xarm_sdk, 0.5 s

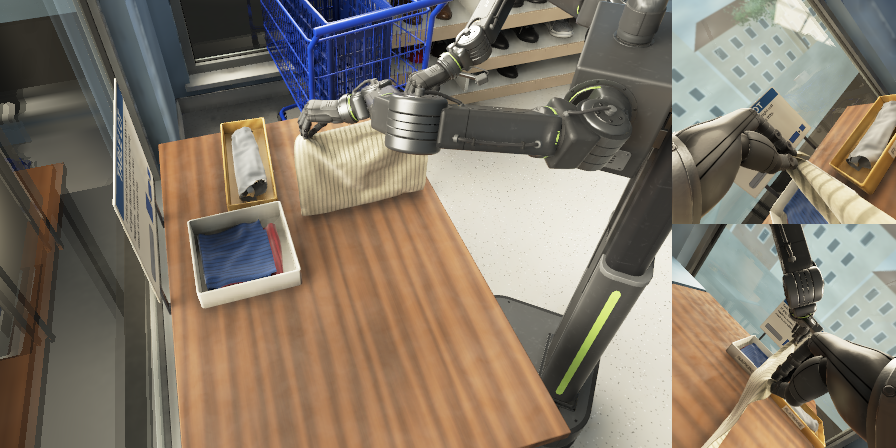R 453 8 1111, 26 33 -91, 56 72 41, 0, tips 12 28 104, 18 39 104, 4 41 107, -11 38 102, -23 40 92. L 653 174 1112, 46 12 -88, -85 -23 -47, 0, tips 12 -29 106, 18 -39 104, 4 -41 106, -11 -38 102, -23 -40 92. Base. Camera 127 1059 1906, 31 -60 -74, -90 -43 -3
right.set_servo_cartesian([453.2, 8.1, 1111.0, 155.5, 0.1, 142.1])
right.set_gripper_position(0)
right.move_thumb(12.5, 27.7, 103.8)
right.move_index(18.1, 39.0, 104.5)
right.move_middle(4.1, 41.2, 107.0)
right.move_ring(-10.7, 38.2, 102.4)
right.move_little(-23.2, 39.8, 92.2)
left.set_servo_cartesian([652.9, 174.5, 1112.3, -151.8, -0.1, -75.1])
left.set_gripper_position(0)
left.move_thumb(12.2, -29.2, 106.1)
left.move_index(18.5, -39.2, 104.5)
left.move_middle(3.8, -40.6, 106.0)
left.move_ring(-10.5, -38.1, 101.7)
left.move_little(-23.1, -40.1, 91.7)
base.move(0.0, 0.0, 0.0)

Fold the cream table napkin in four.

right.set_servo_cartesian([421.7, 44.6, 1092.4, 155.5, 0.0, 142.2])
right.set_gripper_position(1)
right.move_thumb(15.1, 45.9, 97.1)
right.move_index(15.5, 28.3, 99.2)
right.move_middle(4.2, 32.0, 101.9)
right.move_ring(-10.7, 38.1, 102.3)
left.set_servo_cartesian([623.9, 212.7, 1092.9, -151.8, 0.2, -75.0])
left.move_thumb(14.6, -56.2, 95.8)
left.move_index(16.1, -29.1, 99.8)
left.move_middle(4.1, -33.8, 102.2)
left.move_ring(-10.5, -38.4, 101.7)
left.move_little(-23.1, -40.8, 91.7)
base.move(-0.1, 0.0, 0.0)
